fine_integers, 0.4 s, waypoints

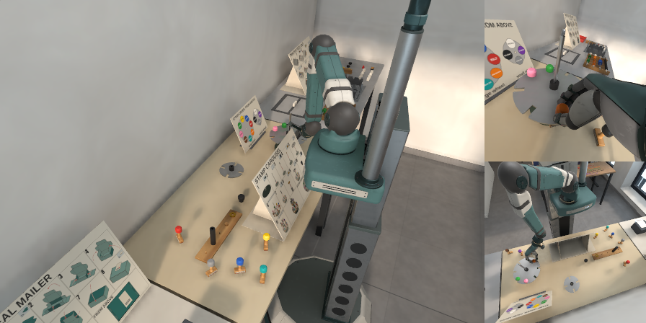R 274 -395 109, 46 -6 -88, -13 -99 1, 19, tips 15 28 124, 24 61 126, 7 64 125. Base. Camera 59 1140 1139, 24 -76 -61, -95 -31 1
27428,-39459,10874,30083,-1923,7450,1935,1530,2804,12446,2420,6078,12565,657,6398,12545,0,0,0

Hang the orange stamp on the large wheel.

27444,-39457,10857,30079,-1951,7424,3112,1530,2110,12481,2423,6935,12580,661,7131,12555,0,-3,0
